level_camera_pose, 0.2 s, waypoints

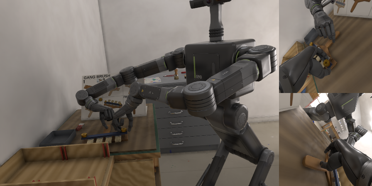R -200 427 1016, 24 88 -40, 94 -32 -15, 20, tips 15 23 124, 15 71 125, 6 43 74, -10 40 66, -22 39 60. L -115 413 918, 1 100 0, 96 -1 -27, 33, tips 15 -23 124, 24 -71 125, 7 -71 125, -10 -40 64, -22 -40 58. Base. Camera 473, -3 25 97, 100 10 0
R450607504524588460594468485020t500500500i500500500m500500500r500500500l500500500 L471603479501600500596499473033t500500500i500500500m500500500r500500500l500500500 B500500500

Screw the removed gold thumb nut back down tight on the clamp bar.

R450608504524588460593468485034t503486501 L471603480500600499599500517033r500500501l501500501
